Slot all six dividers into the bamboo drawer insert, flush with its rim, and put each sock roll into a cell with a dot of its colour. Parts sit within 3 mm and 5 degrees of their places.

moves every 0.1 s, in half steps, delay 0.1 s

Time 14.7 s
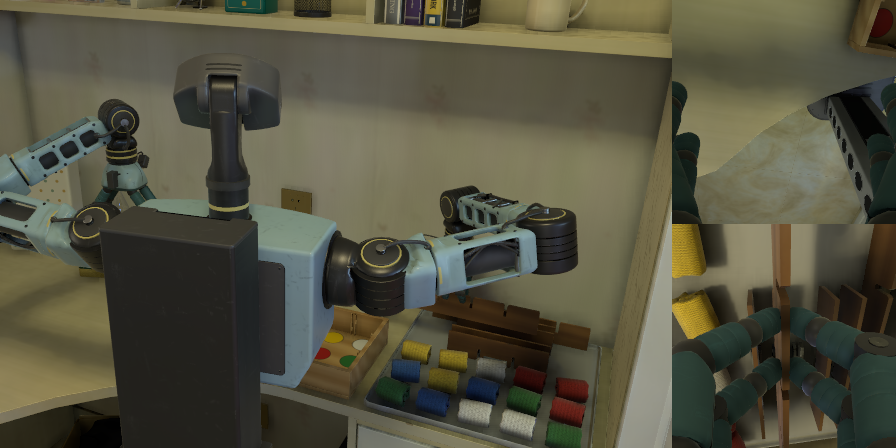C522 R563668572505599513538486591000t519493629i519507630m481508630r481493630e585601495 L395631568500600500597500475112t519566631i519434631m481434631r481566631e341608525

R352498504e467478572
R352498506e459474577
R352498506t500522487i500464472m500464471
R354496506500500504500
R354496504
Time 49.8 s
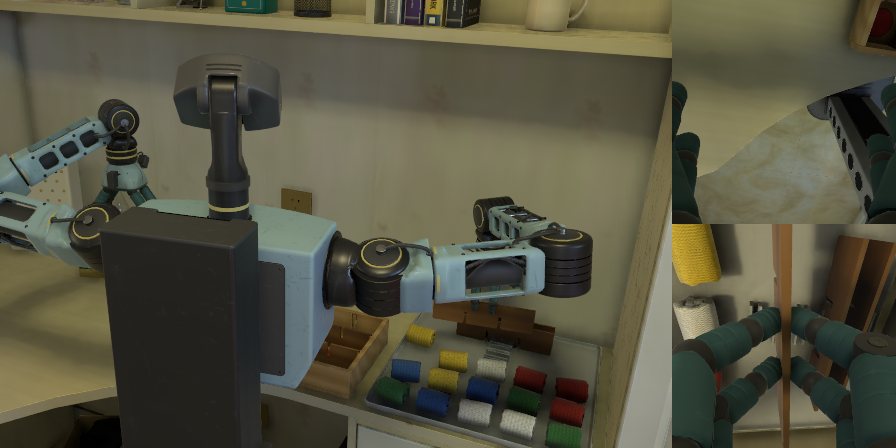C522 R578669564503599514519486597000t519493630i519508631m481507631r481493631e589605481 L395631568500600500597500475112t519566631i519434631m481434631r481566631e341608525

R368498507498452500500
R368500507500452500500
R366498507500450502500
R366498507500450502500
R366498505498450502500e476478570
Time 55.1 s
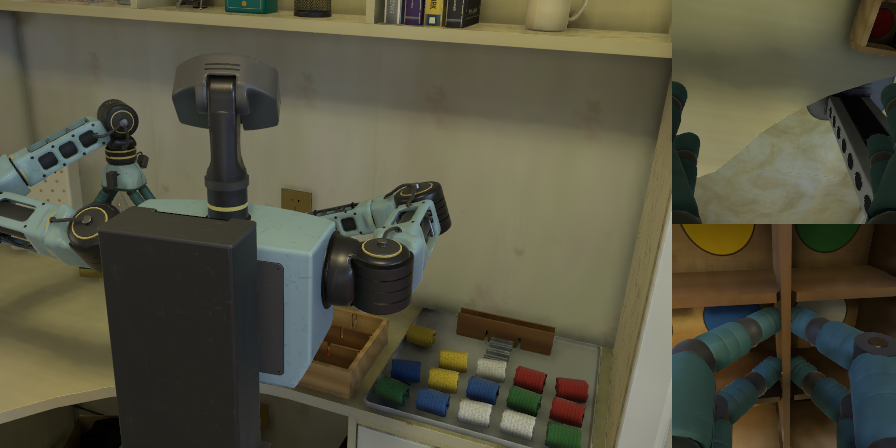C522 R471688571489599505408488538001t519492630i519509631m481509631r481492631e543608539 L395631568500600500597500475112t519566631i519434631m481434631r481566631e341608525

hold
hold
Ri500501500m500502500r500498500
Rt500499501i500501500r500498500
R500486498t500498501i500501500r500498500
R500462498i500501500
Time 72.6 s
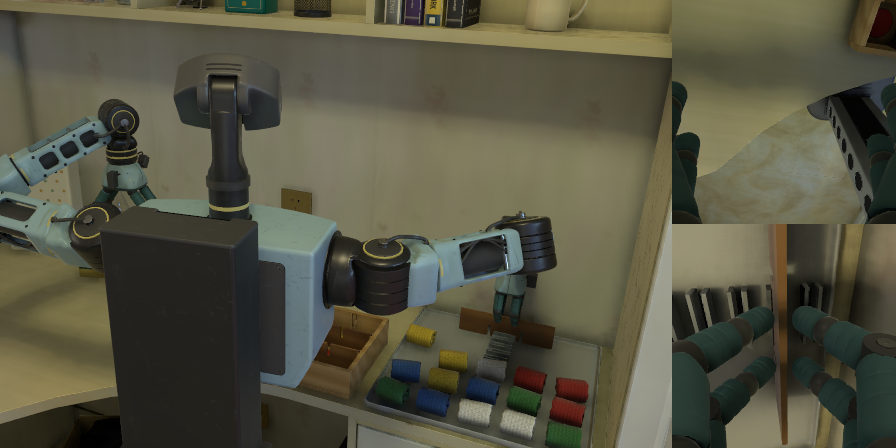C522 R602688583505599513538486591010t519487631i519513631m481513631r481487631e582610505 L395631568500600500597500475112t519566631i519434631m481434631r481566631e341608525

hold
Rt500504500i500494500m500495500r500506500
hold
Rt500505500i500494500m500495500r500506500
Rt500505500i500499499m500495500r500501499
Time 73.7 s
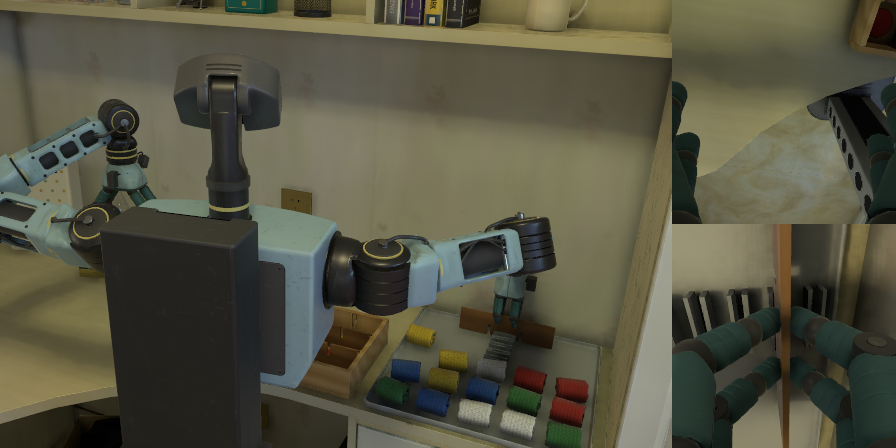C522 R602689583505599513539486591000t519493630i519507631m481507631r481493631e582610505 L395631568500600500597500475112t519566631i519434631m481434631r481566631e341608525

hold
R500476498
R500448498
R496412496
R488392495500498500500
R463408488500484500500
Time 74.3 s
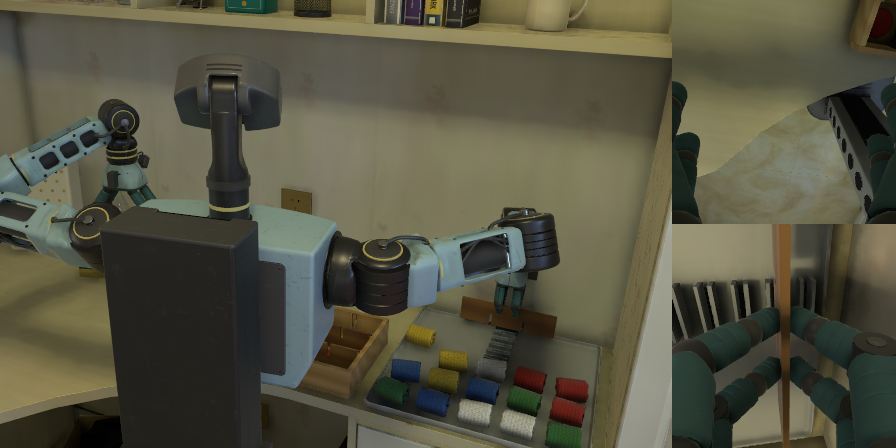C522 R602679583505599513538486591000t519493630i519507631m481507631r481493631e583608503 L395631568500600500597500475112t519566631i519434631m481434631r481566631e341608525

R439440480500470500500
R414472476498458500500
R404488472498454500500
R398496471498452500500e507492478
R394498469498452500500e505492482
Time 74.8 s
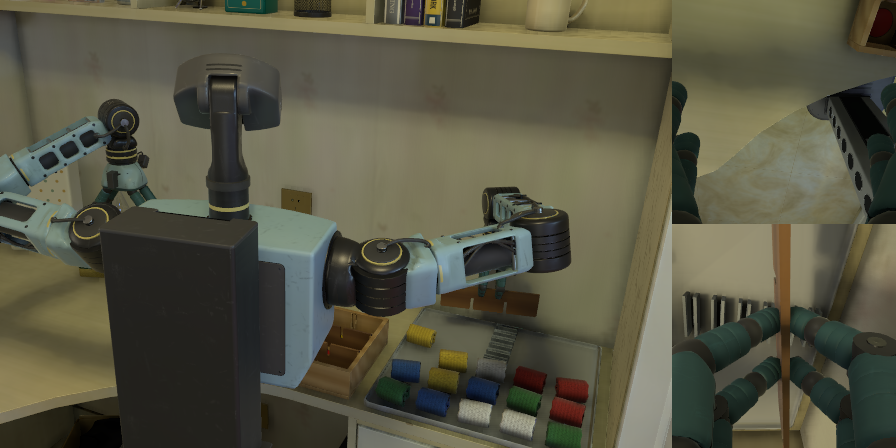C522 R585669578503599514513486598000t519493630i519507631m481507631r481493631e585603495 L395631568500600500597500475112t519566631i519434631m481434631r481566631e341608525

R394500469498450500500e503492488
R394500469498450500500
R394500469498450500500
R394500469498452502500
R394500469498452502500t500522486m500464470r500536472
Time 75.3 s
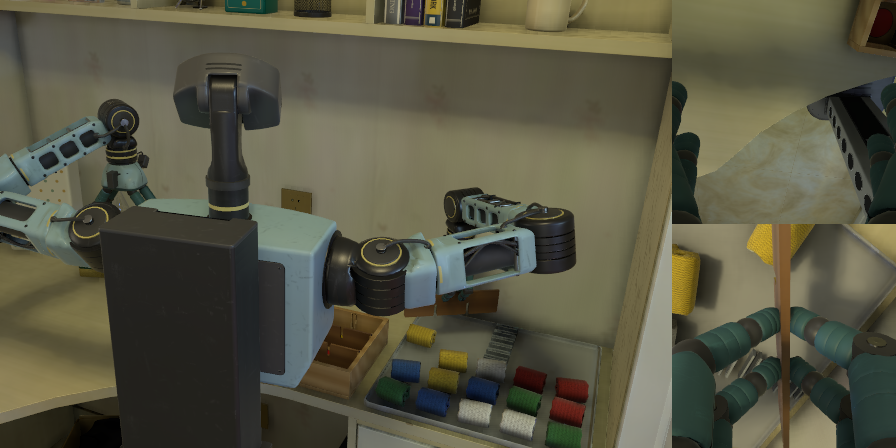C522 R563669573499599513478487597000t519493630i519507631m481507631r481493631e586602493 L395631568500600500597500475112t519566631i519434631m481434631r481566631e341608525

R394500469498450502500
R394500469498450500500
R394498471498450500500e488486529
R396500471498452500500
R396498471498452502500
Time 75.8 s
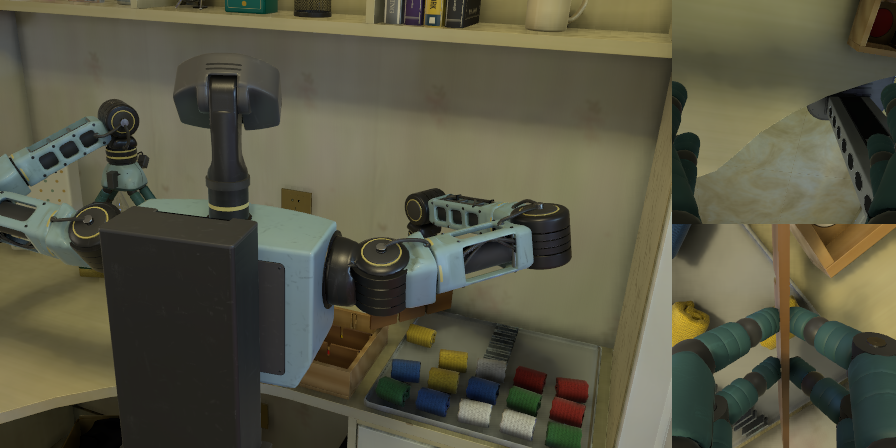C522 R541669567495599511446488583000t519493630i519507631m481507631r481493631e584601497 L395631568500600500597500475112t519566631i519434631m481434631r481566631e341608525

R396498469498452502500
R396498469498452502500
R398500469498452500500
R398500471498452500500e468488556
R400500472498452500500e462484559
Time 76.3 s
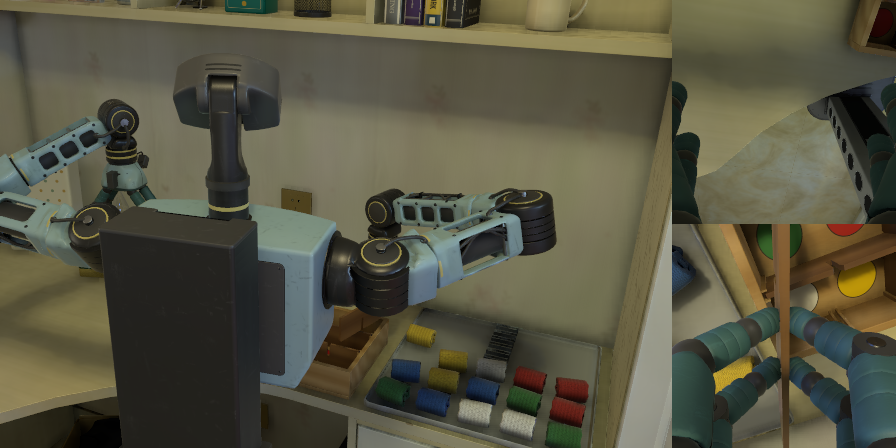C522 R519669561492599507420489560000t519493630i519507631m481507631r481493631e580599507 L395631568500600500597500475112t519566631i519434631m481434631r481566631e341608525

R406500474498456500500
R428504479500464502500
R453510483500476502500
R475516490
R488518493
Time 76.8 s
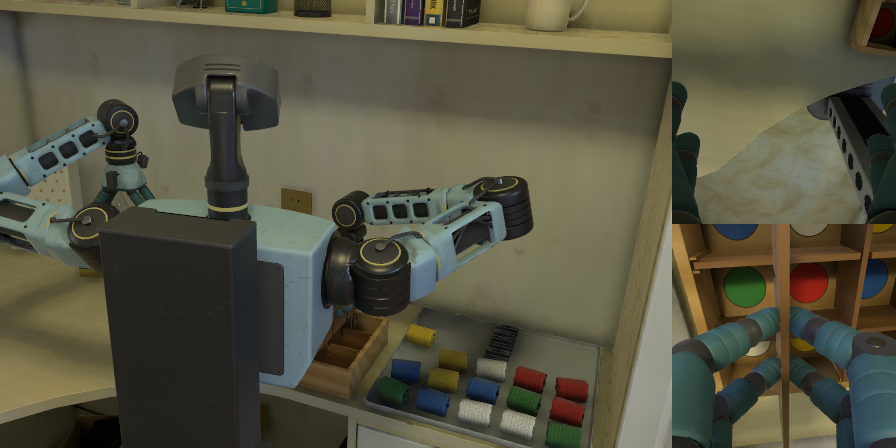C522 R505671557491599504409490539000t519493630i519507631m481507631r481493631e574597515 L395631568500600500597500475112t519566631i519434631m481434631r481566631e341608525

R496514496
hold
hold
hold
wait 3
R502500498
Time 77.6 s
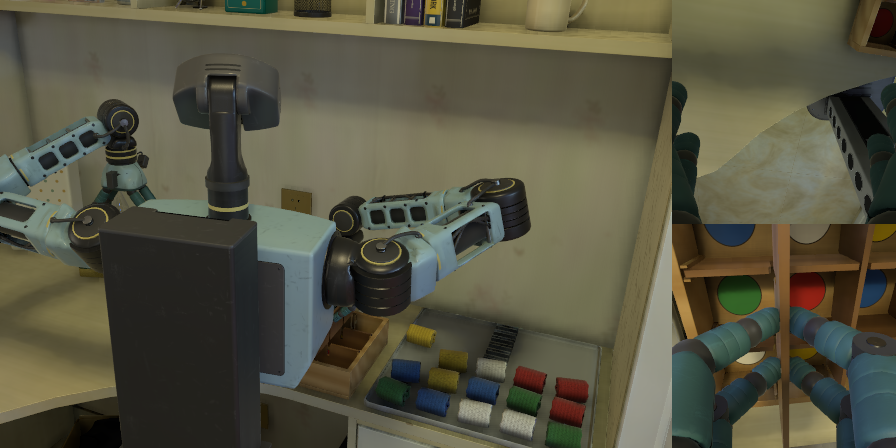C522 R504673557490599504409489539000t519493630i519507631m481507631r481493631e573598516 L395631568500600500597500475112t519566631i519434631m481434631r481566631e341608525

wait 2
R502502498500498500500
R502506498500498498500
R502512498
R502520498
R502530498
R502540496
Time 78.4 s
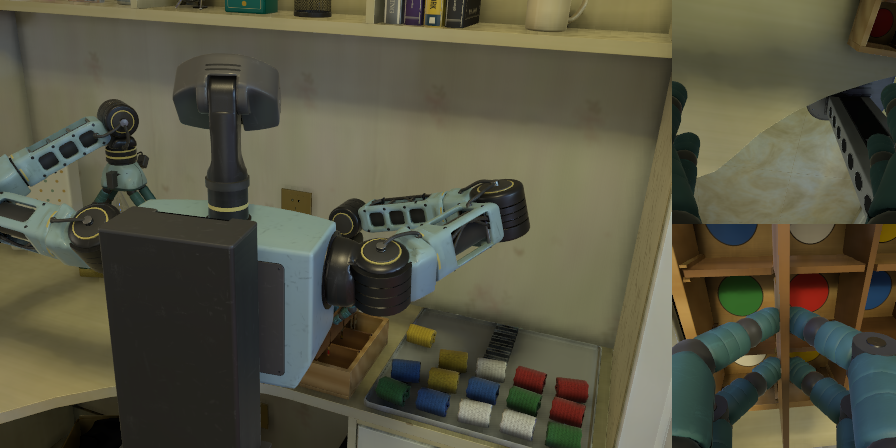C522 R505675557491600504408490538000t519493630i519507631m481507631r481493631e573600517 L395631568500600500597500475112t519566631i519434631m481434631r481566631e341608525

R502548496
R500552496e493518512
R500552498
R502546498
R502532498
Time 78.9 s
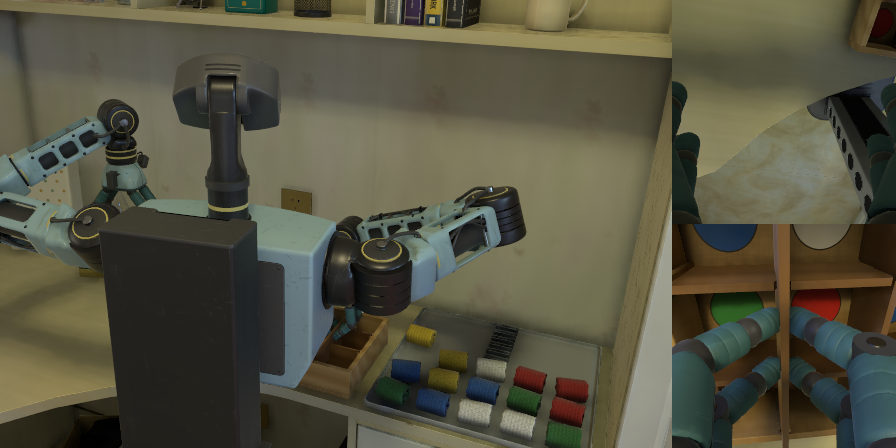C522 R504685557491600504408490538000t519493630i519507631m481507630r481493631e572604519 L395631568500600500597500475112t519566631i519434631m481434631r481566631e341608525

hold
hold
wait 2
Rt500517491i500471480m500470479r500529481
Rt500506498i500489495m500489495r500511495
Rt500499500i500501500m500501500r500499500
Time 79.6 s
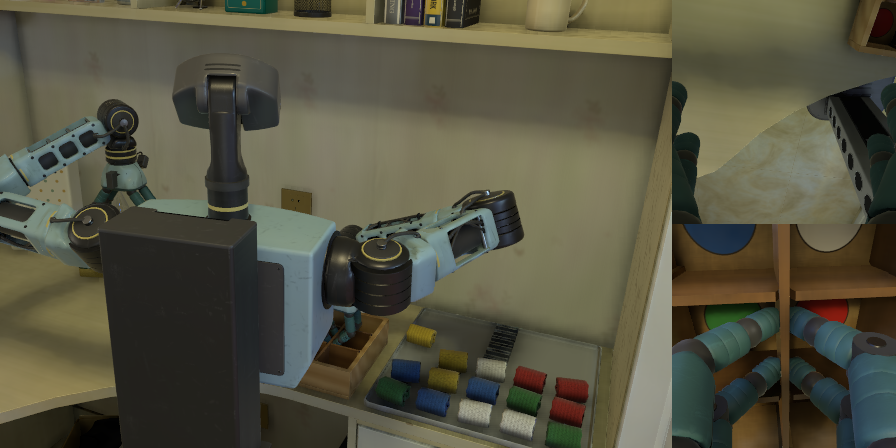C522 R505688557491600504408490538000t519492630i519508631m481508631r481492631e571605520 L395631568500600500597500475112t519566631i519434631m481434631r481566631e341608525

Rt500497500i500503500m500503500r500497500
hold
hold
R502496498
R502474496t500501500
R504450496500502500500t500495500i500507500m500507500r500493500
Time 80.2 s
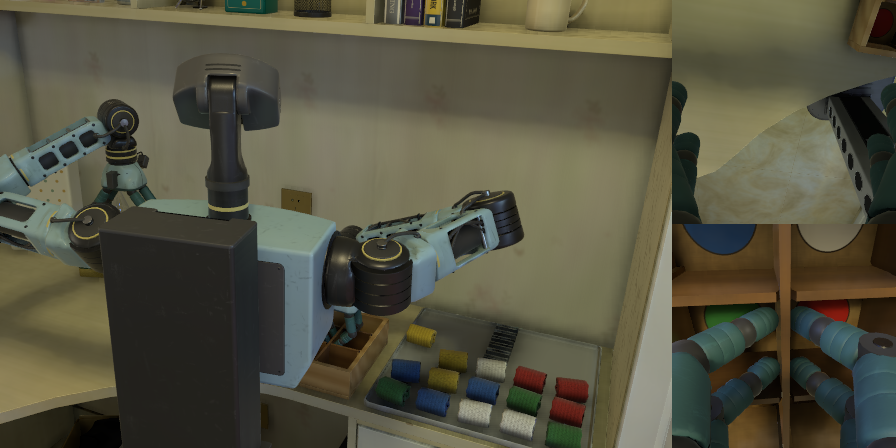C522 R505688557491600504408490538005t519489630i519510631m481510631r481489631e572605519 L395631568500600500597500475112t519566631i519434631m481434631r481566631e341608525

R517434491502510498500t500482501i500519500m500519500r500481500
R535434484502520494500t500481501i500520500m500519500r500481500
R556454474501532490500m500514500r500486500e529472454
R572478467501540488500t500494500i500507500e535482446
R582496463499546486500e534492444
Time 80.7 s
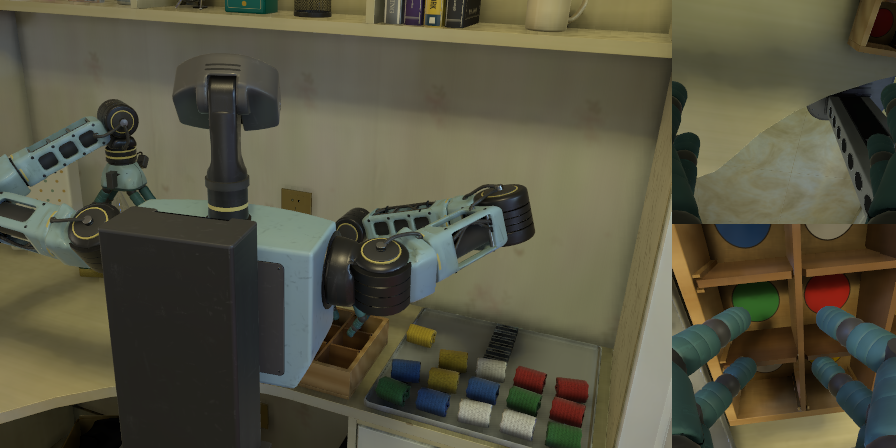C522 R511677554495600506413493549043t519470631i519530631m481529631r481470631e577599511 L395631568500600500597500475112t519566631i519434631m481434631r481566631e341608525

R586502460499548486500
R586504460501548486500
R588504460501548486500
R586504460501548484500
R586504460501548484500
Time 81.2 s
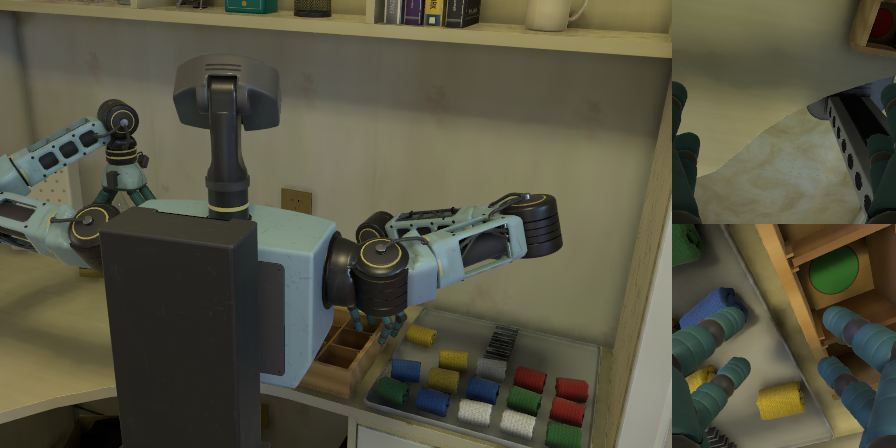C522 R529677547507600506435499576046t519469631i519531631m481531631r481469631e584601497 L395631568500600500597500475112t519566631i519434631m481434631r481566631e341608525

R586504462501548484500
R586504462501550484500
R588504462501550484500
R588504460501550484500
R588504460501548484500
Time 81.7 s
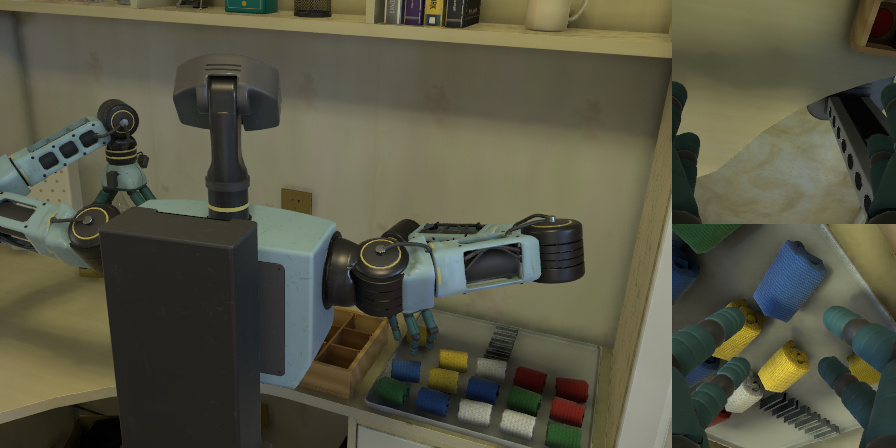C522 R547678539519598503465504594046t519469631i519531631m481531631r481469631e588606482 L395631568500600500597500475112t519566631i519434631m481434631r481566631e341608525

R588504460499548484500
R588504462499548484500
R586504462501548484500
R586504462501550484500
R588504462501550484500
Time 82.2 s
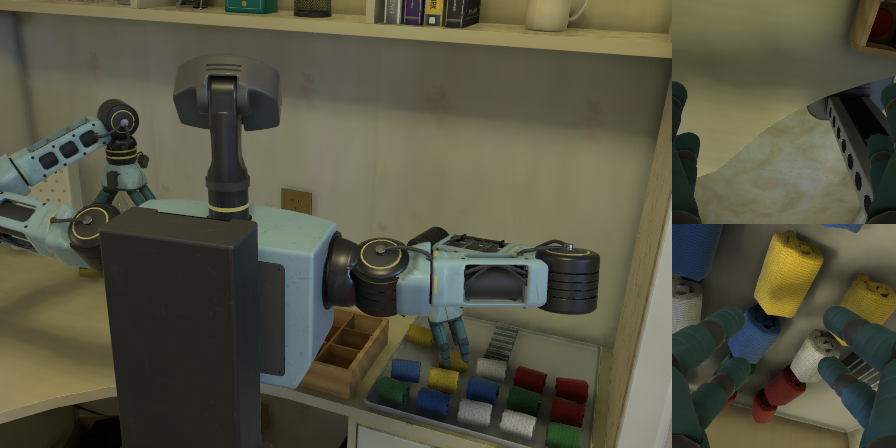C522 R565679531528596495499505600046t519469631i519531631m481531631r481469631e589611469 L395631568500600500597500475112t519566631i519434631m481434631r481566631e341608525

R588504462501550484500
R588504462501548484500
R588504462501548484500
R586504462501546486500
R574504467501540488500
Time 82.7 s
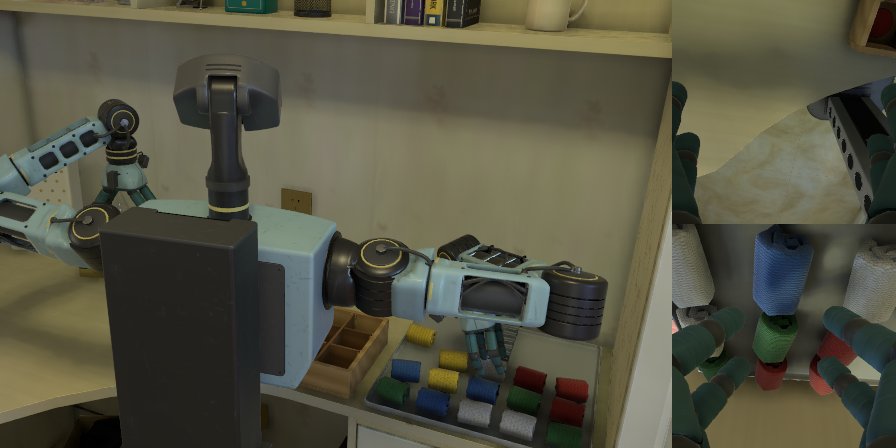C522 R583679524534593485535502594046t519469631i519531631m481531631r481469631e588615460 L395631568500600500597500475112t519566631i519434631m481434631r481566631e341608525

R556504474499532490500
R533502484499520492500
R516500493
hold
hold
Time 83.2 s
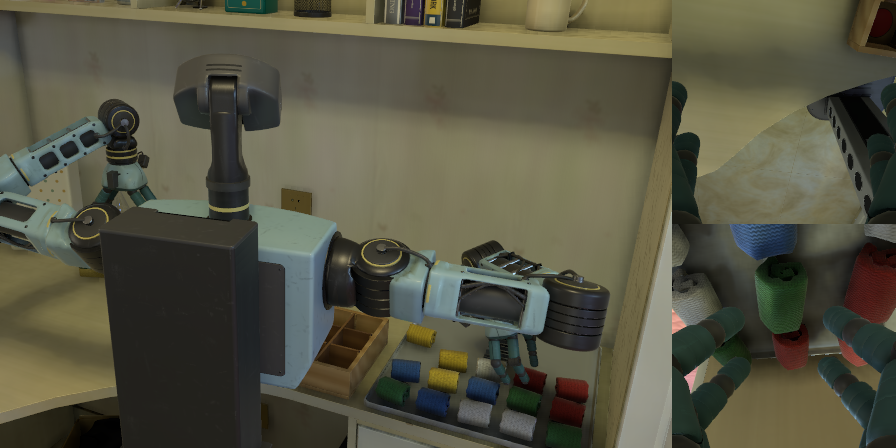C522 R593680520536591478551500586046t519469631i519531631m481531631r481469631e587615458 L395631568500600500597500475112t519566631i519434631m481434631r481566631e341608525

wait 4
R498498498
hold
hold
hold
R511512491
R523524484500502500500
R533536478
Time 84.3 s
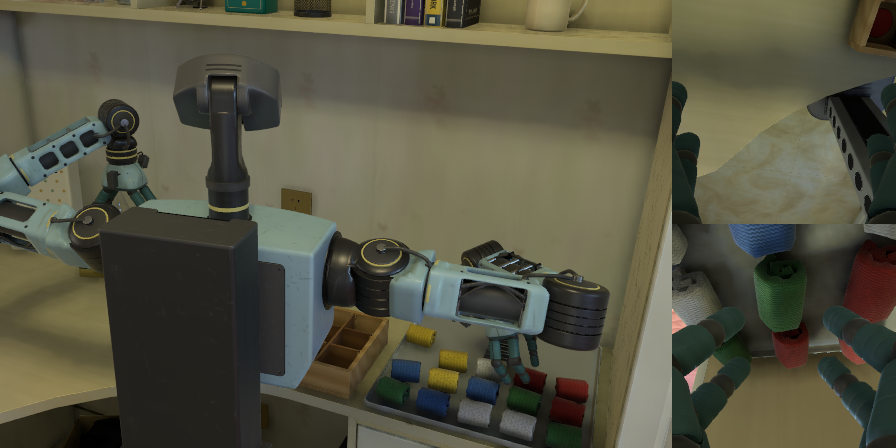C522 R593680519537591478551500586046t519469631i519531631m481531631r481469631e587615457 L395631568500600500597500475112t519566631i519434631m481434631r481566631e341608525

R535542478500504500500
R527542482
R515538487
R508524493
hold
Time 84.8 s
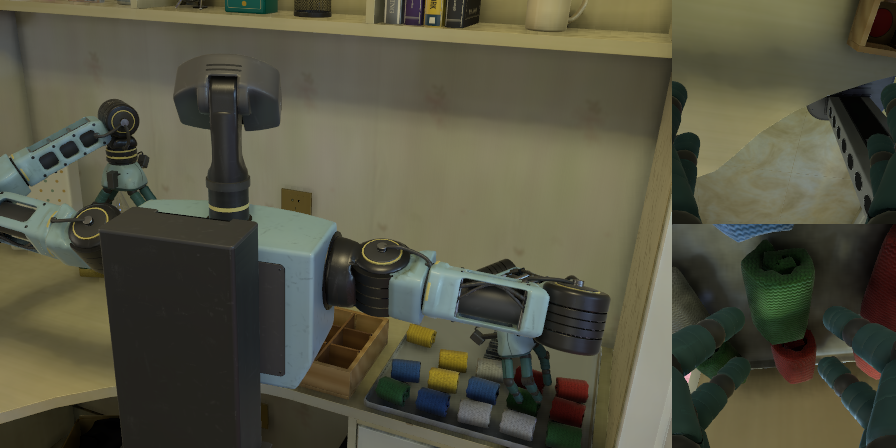C522 R599689516536591477553500585046t519469631i519531631m481531631r481469631e586616456 L395631568500600500597500475112t519566631i519434631m481434631r481566631e341608525

R500504498
Rt500506500i500494500m500494500r500506500
Rt500502500i500497500m500497500r500503500
Rt500504499i500492499m500493499r500508499
Rt500507498i500487497m500490497r500511497
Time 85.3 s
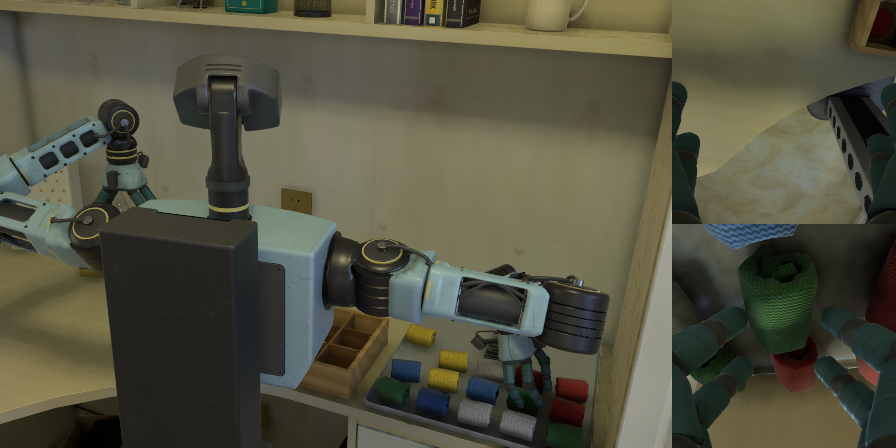C522 R599690515536591477553500585043t519471631i519530631m481528631r481472631e587616456 L395631568500600500597500475112t519566631i519434631m481434631r481566631e341608525

Rt500508498i500486497m500489497r500511497
Rt500510498i500485496m500490497r500510497
Ri500485497m500493499
Rt500510498
Rr500502500
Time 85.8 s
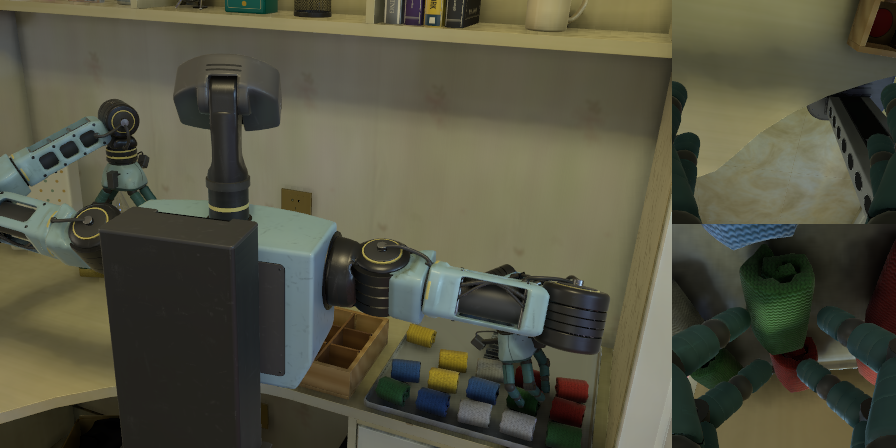C522 R599690515536591477553500585038t519473630i519527631m481515628r481485628e587616456 L395631568500600500597500475112t519566631i519434631m481434631r481566631e341608525

hold
hold
R500476498
R500450498
R500416498
R494394500
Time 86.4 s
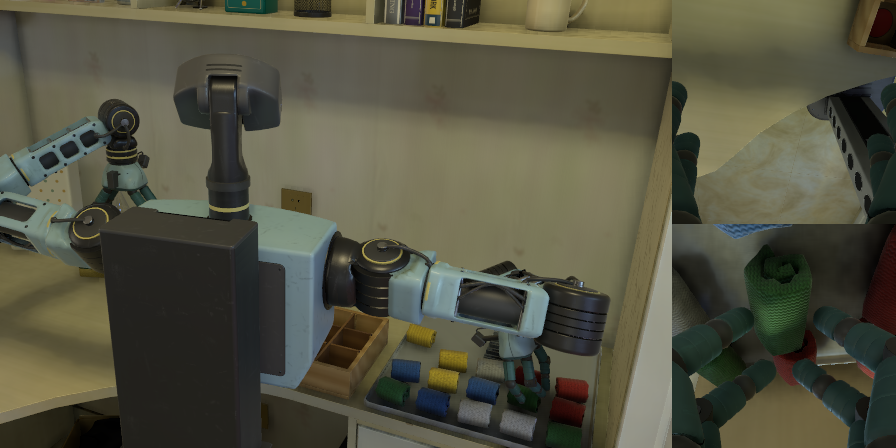C522 R599686516536591478553500585034t519475630i519525631m481513628r481487628e586616453 L395631568500600500597500475112t519566631i519434631m481434631r481566631e341608525

R467400512500498500500
R436418526500496500500
R404450540500494500500
R387474547500494500500
R377488550498494500500t500510499i500485496m500497500r500503500
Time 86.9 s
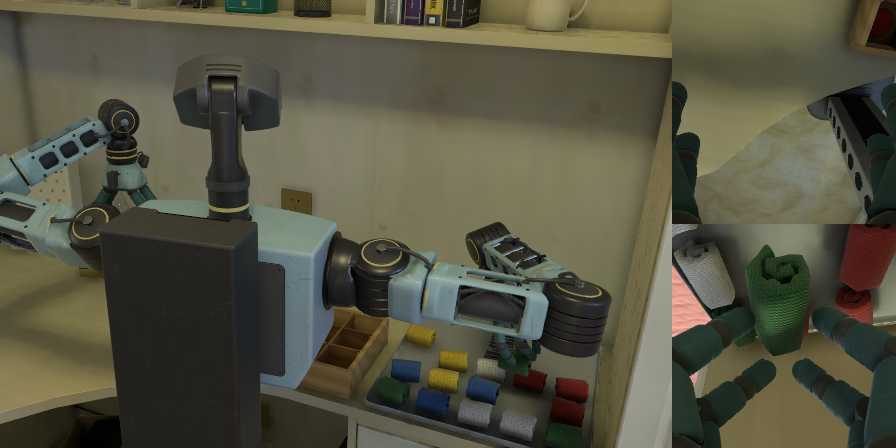C522 R589669520536591479551499586033t519475630i519525631m481513628r481487628e588613460 L395631568500600500597500475112t519566631i519434631m481434631r481566631e341608526

R375494550498494500500
R373498550500494500500e502462626
R371498553500494502500e493460633
R371498553500492502500t500508498i500486496m500501500r500499500e479460640
R373498552500492502500t500507498i500488497m500502501r500497501
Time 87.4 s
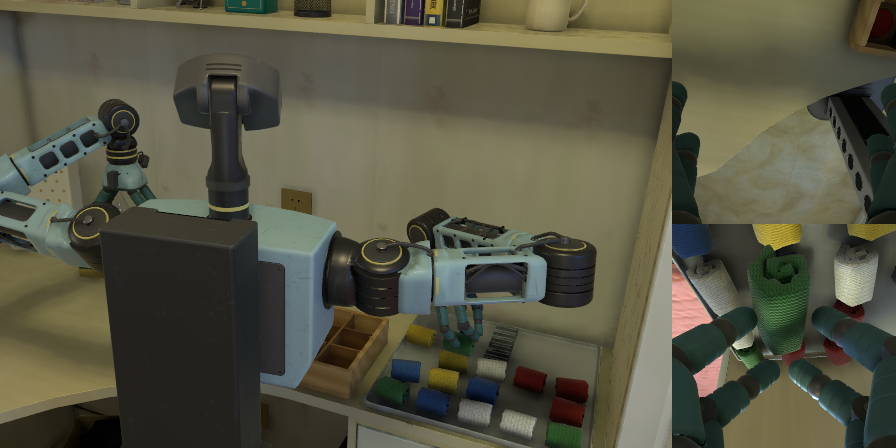C522 R563668532538590480546500589031t519477631i519524631m481510628r481490628e588606486 L395631568500600500597500475112t519566631i519434631m481434631r481566631e341608525

R373498550t500506498i500489497m500504501r500496501
R371498551500494502500t500505499i500490498
R371498551500494502500e426484631
R371498551500492502500t500507498i500487496m500499499r500501499e422486619
R377498550502492502500t500509498i500486496m500497499r500503499e413488608
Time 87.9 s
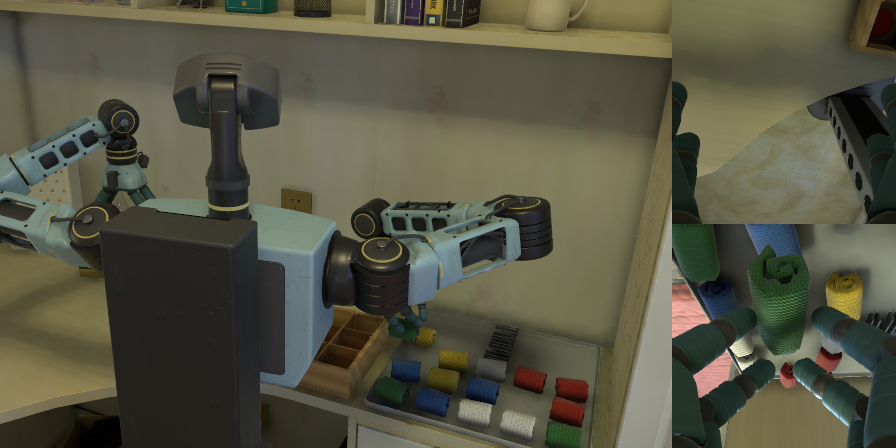C522 R539667542539590482542500591032t519476631i519524631m481514629r481486628e579602509 L395631568500600500597500475112t519566631i519434631m481434631r481566631e341608525

R385500546502494502500
R410504536502496502500i500486496
R439512522
R467516512500498502500t500507498i500487496m500501500r500499500
R484520505t500506498i500489497m500502501r500498501
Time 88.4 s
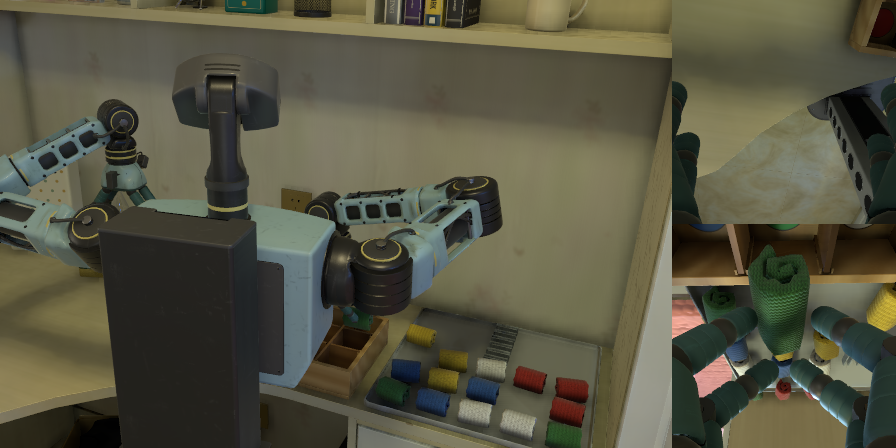C522 R517668551540590484539500592031t519477631i519524631m481511628r481489628e562602528 L395631568500600500597500475112t519566631i519434631m481434631r481566631e341608525

R494514500i500490497m500503501r500497501
hold
Rt500507498i500488497m500500499r500501500
R500500498502500502500t500508498i500486496m500498499r500502499
Rm500497499r500503499
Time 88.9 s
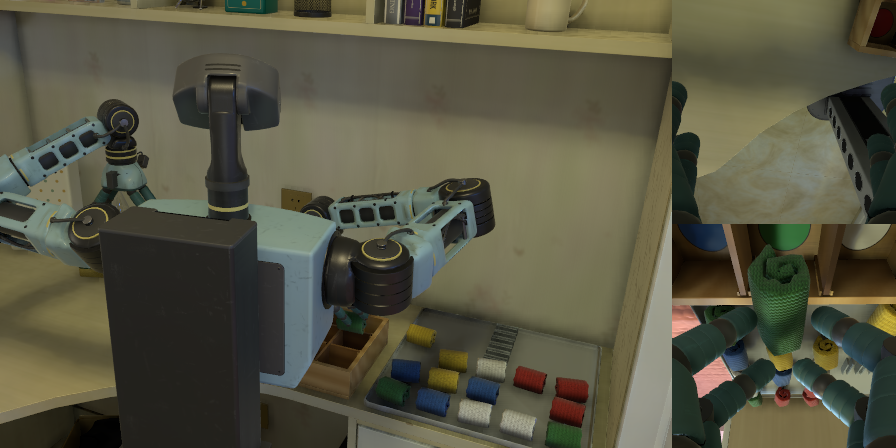C522 R516670552539590483538500592031t519477631i519524631m481514628r481486628e561603529 L395631568500600500597500475112t519566631i519434631m481434631r481566631e341608525

hold
R502510498
R502526498
R502542498
R502552498i500487496m500501500r500499500
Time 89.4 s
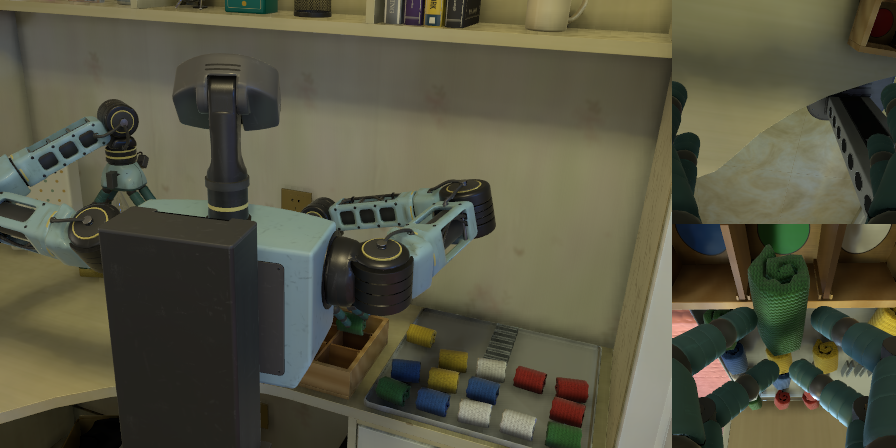C522 R516673552539591484538500592031t519477631i519524631m481511628r481489628e561604529 L395631568500600500597500475112t519566631i519434631m481434631r481566631e341608525

R502550498t500507498
R500544498i500488497r500498501
R502530498t500504499i500494498r500499500
Rt500501500i500501500m500499500r500501500
Rt500498500i500502500m500502500r500499500
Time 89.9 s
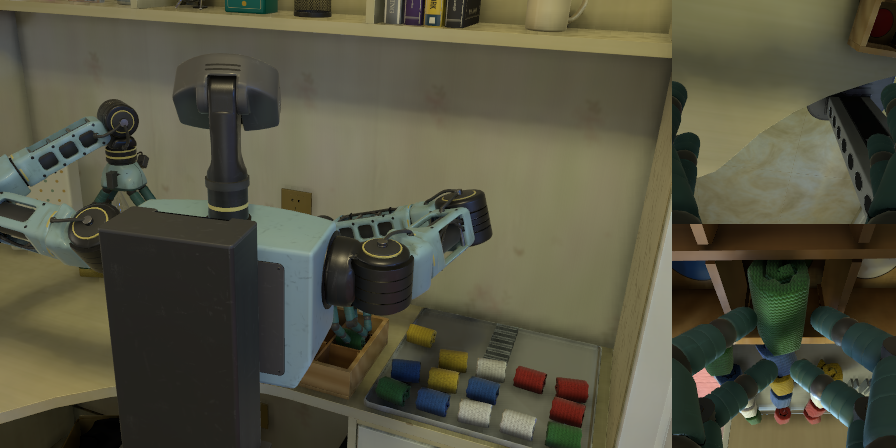C522 R516682552539591484538500592032t519476631i519524631m481512628r481488628e561609530 L395631568500600500597500475112t519566631i519434631m481434631r481566631e341608525

Rt500496500i500503500m500504500r500496500
Rt500493500i500505500m500512502r500488502
Rm500513502r500487502
Rt500498500i500501500m500511502r500489502
Rm500507502r500493502
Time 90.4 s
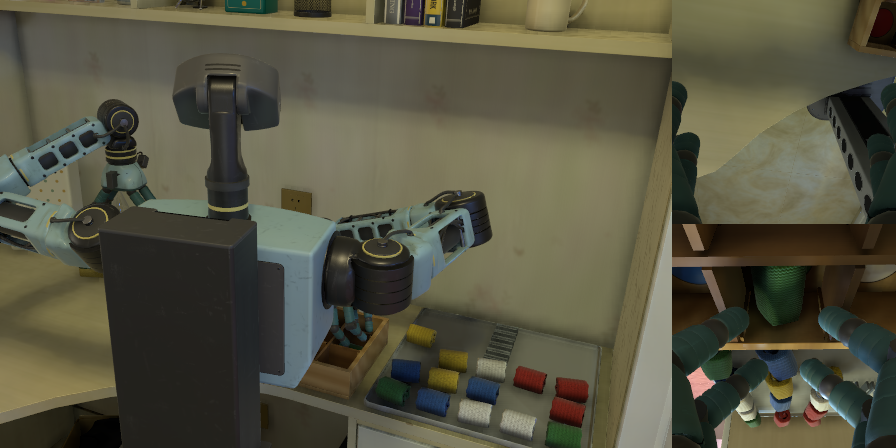C522 R516682552539591484538500592041t519471631i519529631m481523629r481477630e561609530 L395631568500600500597500475112t519566631i519434631m481434631r481566631e341608525

Rm500505501r500495501
Rm500503501
Ri500501500
hold
Rt500498501
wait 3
R510480495t500494500i500503500m500503500r500497500
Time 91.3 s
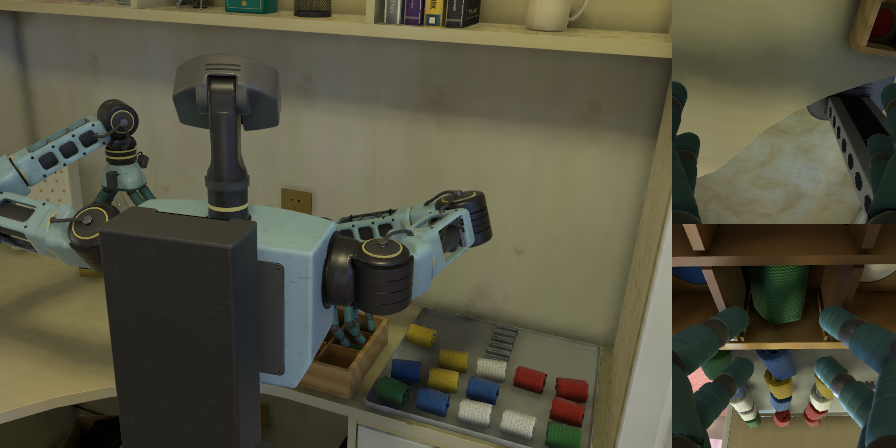C522 R516682552539591484538500592042t519471631i519529631m481529631r481471631e561609530 L395631568500600500597500475112t519566631i519434631m481434631r481566631e341608525

R524464494500498500500
R559464490500496500500
R597480486500494498500t500501500e562478442
R625494484500492498500
R635502481500492500500t500502500
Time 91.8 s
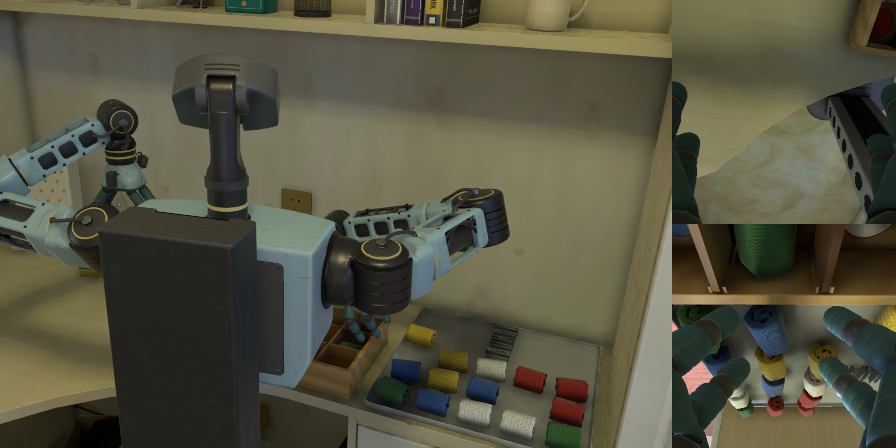C522 R529677551539591485536500593048t519467631i519531631m481531631r481469631e571605521 L395631568500600500597500475112t519566631i519434631m481434631r481566631e341608525

R637506481500492500500
R639508479500492498500t500501500
R639508479500492498500
R639508479500492498500e545506397
R639508481500490498500e536508401
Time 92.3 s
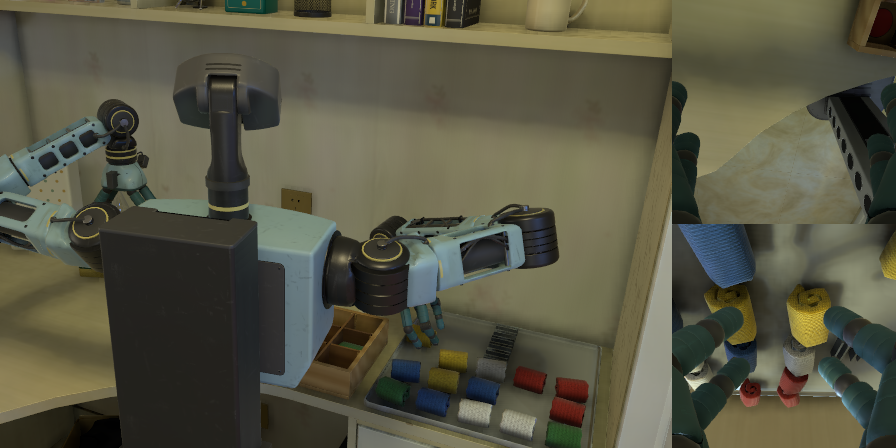C522 R558679547540591488530500595047t519468631i519532631m481531631r481469631e584606499 L395631568500600500597500475112t519566631i519434631m481434631r481566631e341608525

R633506481500490498500e528510406
R615504484
R589504486500494498500
R556502492
hold
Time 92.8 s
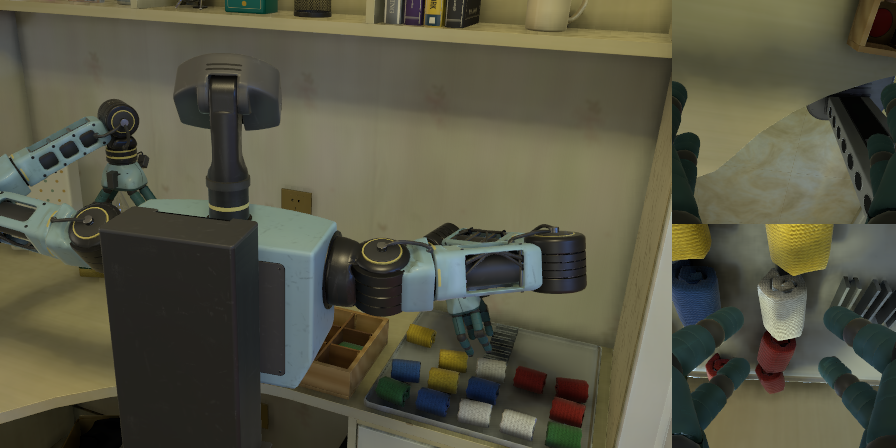C522 R580680544540591489525500597047t519468631i519532631m481531631r481469631e588608483 L395630568500600500597500475112t519566631i519434631m481434631r481566631e341608525

R508500497
hold
hold
R514510495
R526522492
R537536488
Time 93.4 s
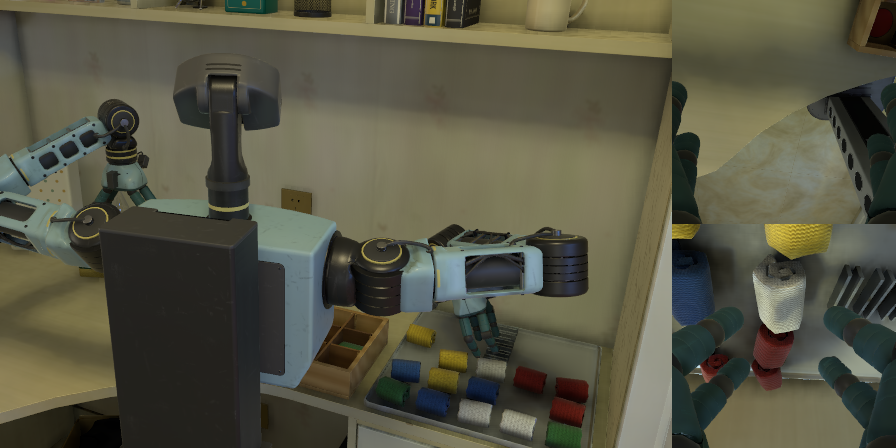C522 R582681544541591490525500597047t519468631i519532631m481531631r481469631e589609482 L395631568500600500597500475112t519566631i519434631m481434631r481566631e341608525

R539542487
R533542488
R522538493
R510524495
R504512498
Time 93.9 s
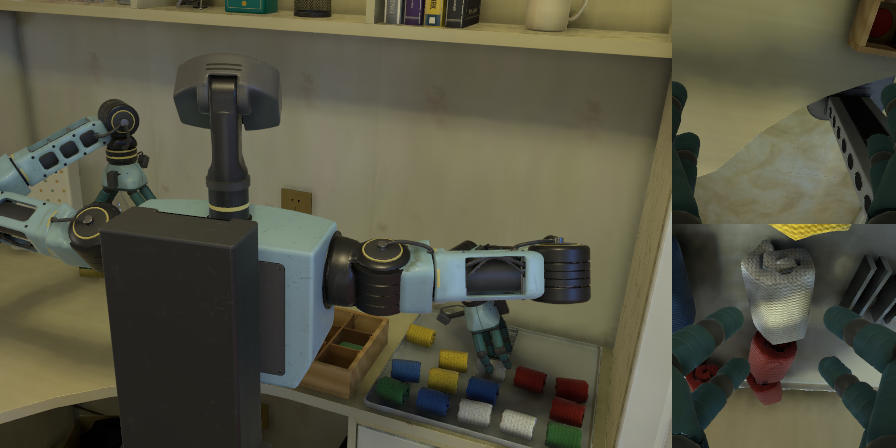C522 R589689542541591489525500597047t519468631i519532631m481531631r481469631e589611481 L395631568500600500597500475112t519566631i519434631m481434631r481566631e341608525

hold
Rt500506499i500494500m500494500r500505500
Rt500502500i500498500m500497500r500502500
Rt500505499i500492499m500492499r500508499
Rt500508498i500487497m500489497r500511497
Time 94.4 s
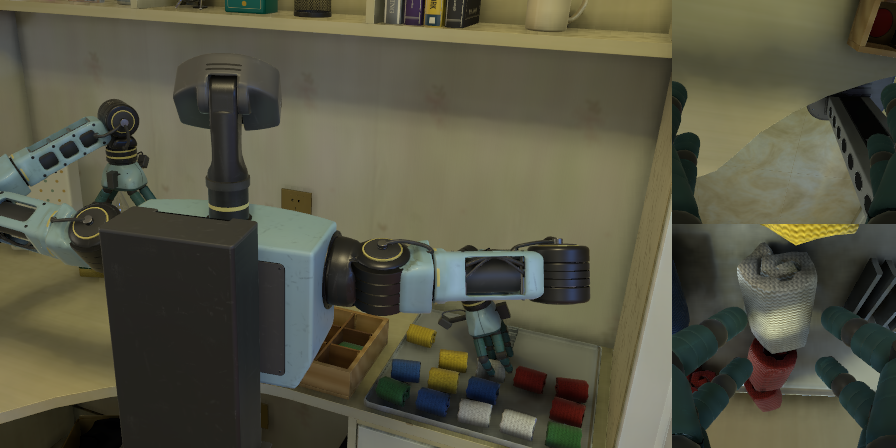C522 R589690542541591490525500597043t519471631i519530631m481528631r481471631e589611481 L395631568500600500597500475112t519566631i519434631m481434631r481566631e341608525

Rt500509498i500486497m500489497r500512497
Rt500510498i500485497m500490498r500510498
Rt500510498i500485497
hold
hold
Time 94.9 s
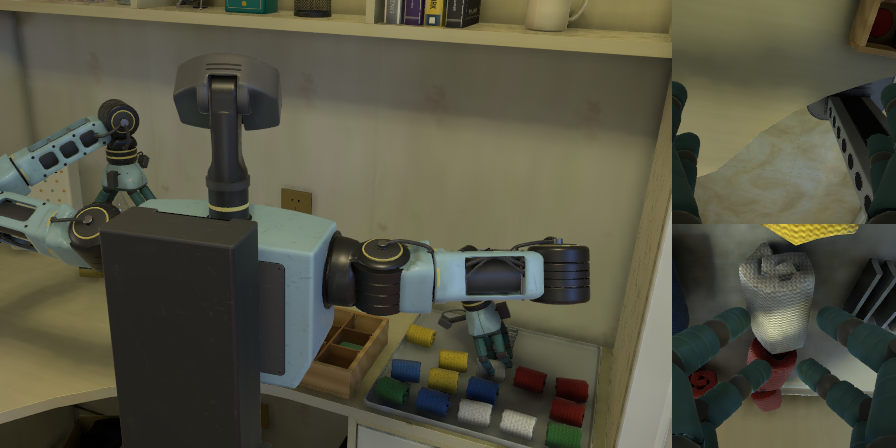C522 R589690542541591490525500597038t519473630i519527631m481515628r481485628e589611481 L395631568500600500597500475112t519566631i519434631m481434631r481566631e341608525

hold
R498476498
R498450498
R498414498
R492392501
R461398513500502500500e497470512
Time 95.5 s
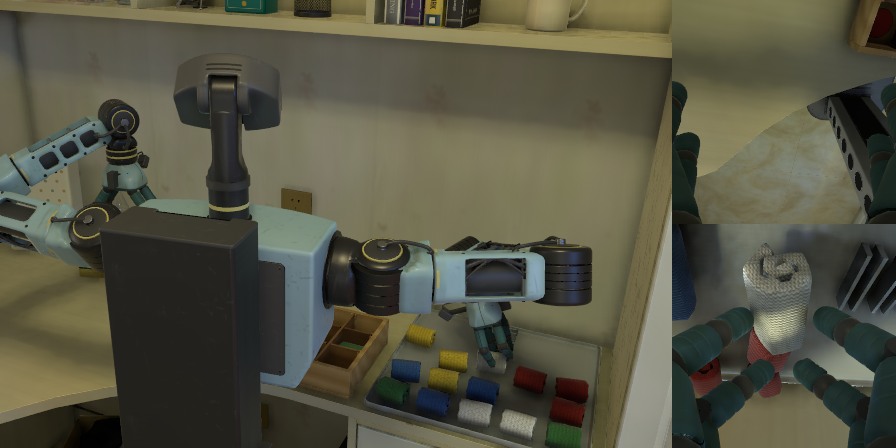C522 R589681542541591490525500597034t519475630i519525631m481514628r481486628e589610477 L395631568500600500597500475112t519566631i519434631m481434631r481566631e341608525

R428422527498504500500e493468553
R398454541498506498500t500510498i500486496m500497499r500503499e488464585
R381476548498508498500e477468608
R373490550500508500500e466468616
R369494551500510500500
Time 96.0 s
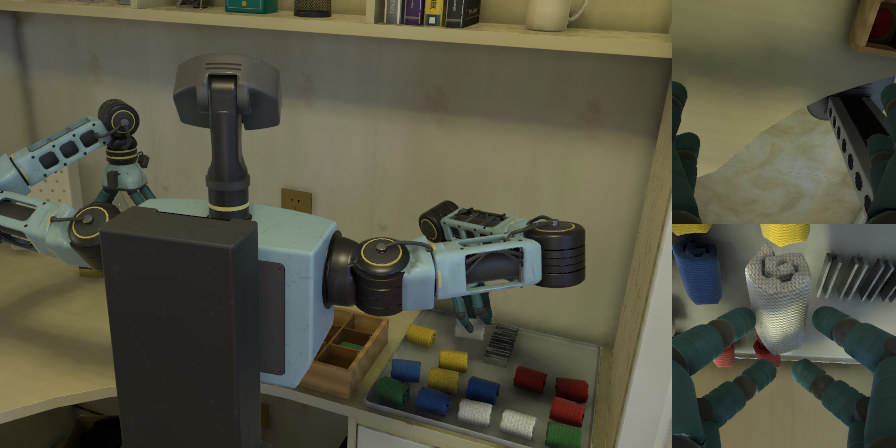C522 R572668549541590488528500596032t519476630i519525631m481512627r481488627e586603493 L395631568500600500597500475112t519566631i519434631m481434631r481566631e341608525

R369496551500510502500
R367498551500508502500
R367498551500508502500
R367498551500508502500
R371498549502508502500e414498596
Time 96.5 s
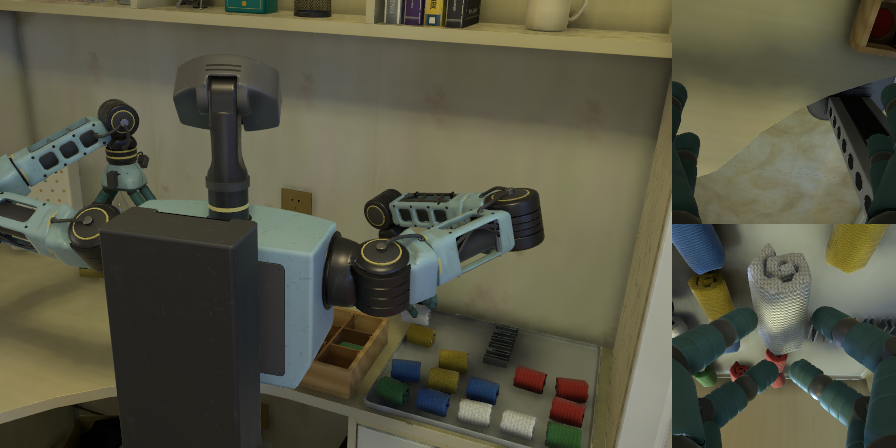C522 R545667560541590485534500594031t519477630i519524631m481511627r481488627e573600517 L395631568500600500597500475112t519566631i519434631m481434631r481566631e341608525

R381500546502508502500e413500584
R406504536502506502500
R433512524
R463518512
R482520505
